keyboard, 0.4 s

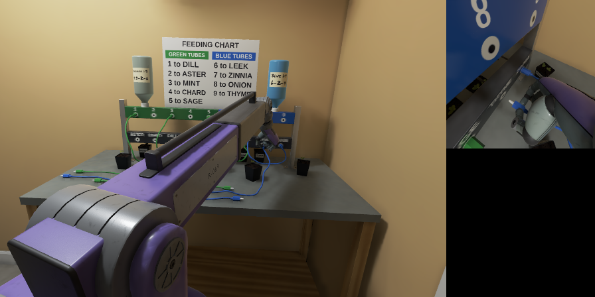R 188 297 1016, -35 86 36, 94 34 10, 0, tips 19 37 104, 19 58 103, 7 32 71, -7 28 67, -17 29 62. Base. Camera 402, 1 28 96, 100 -3 0

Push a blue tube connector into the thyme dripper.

> d1 r1 w6
